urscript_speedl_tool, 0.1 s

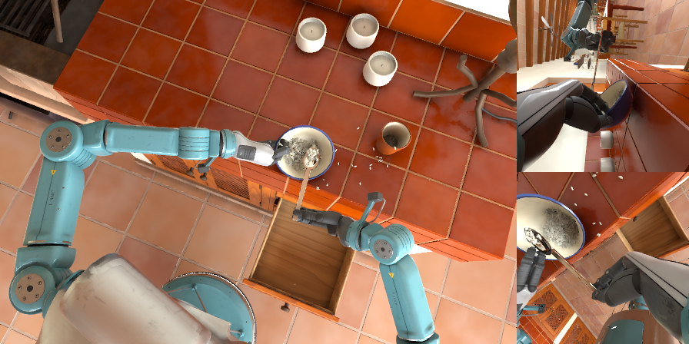R 90 897 140, -96 8 26, 12 98 14, 0, tips 15 36 125, 23 49 125, 4 49 125. L 41 901 313, 54 67 51, -82 26 51, 0, tips 16 -42 124, 23 -55 124, 4 -56 125. Camera 1857, -1 97 26, 100 1 0

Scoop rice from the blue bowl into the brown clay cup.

speedl(in_tool([0.009, 0.006, -0.048, -0.06, 0.25, 0.07]), a=5) # right
rq_move(255) # right
set_thumb([0.000, 0.000, 0.000]) # right
set_index([0.000, 0.000, 0.000]) # right
set_middle([0.000, 0.000, 0.000]) # right
speedl(in_tool([0.000, 0.000, 0.000, 0.00, 0.00, 0.00]), a=5) # left
rq_move(255) # left
set_thumb([0.000, 0.000, 0.000]) # left
set_index([0.000, 0.000, 0.000]) # left
set_middle([0.000, 0.000, 0.000]) # left
